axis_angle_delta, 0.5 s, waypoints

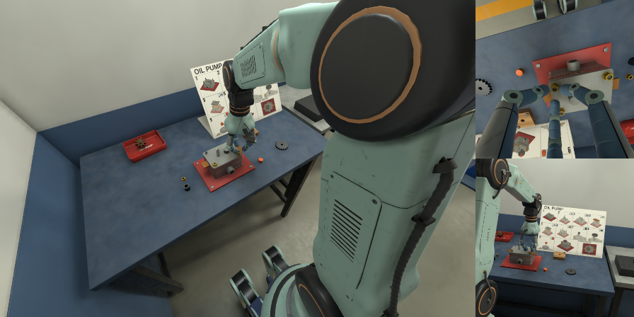R 408 -73 113, 1 1 -100, 68 73 1, 21, tips 0 -19 147, 16 9 147, -16 9 147. Camera 47 168 554, 55 -36 -76, -55 -84 0

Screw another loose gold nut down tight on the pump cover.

position: 0.0 0.0 -1.0; rotation: -0.01 -0.01 1.00 68.5; gripper: 2.1; thumb: 0.0 0.1 0.0; index: 0.0 0.0 0.0; middle: 0.0 0.0 0.0
